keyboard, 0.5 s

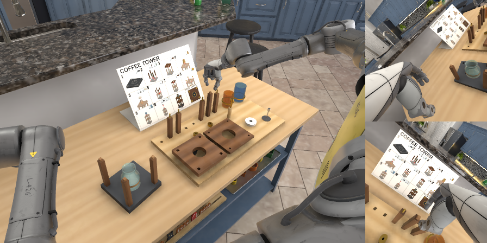R 145 640 1005, 0 100 0, -66 0 75, 18, tips 15 27 134, 16 75 136, 7 47 80, -11 43 71. L -346 573 451, 0 100 0, 28 0 -96, 60, tips 12 -13 134, 26 -89 135, 7 -89 135, -11 -44 71. Base. Camera 836, 2 65 76, 100 -2 0

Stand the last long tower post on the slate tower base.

R> f5
